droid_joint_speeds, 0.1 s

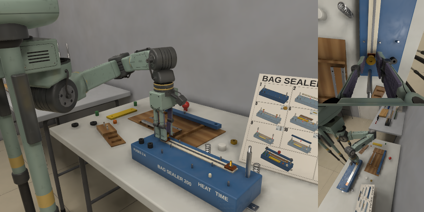R joints -23 93 74 131 -103 -100 157, 485 -233 94, 0 0 -100, -100 -6 0, 29. Torso joints 603. Base. Camera -53 -796 462, 64 70 -33, 73 -68 -4

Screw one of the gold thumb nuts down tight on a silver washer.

[-0.06, 0.24, 0.13, 0.02, -0.10, 0.26, -2.02, 0.76, 0.008, 0.000, 0.000, 0.00]
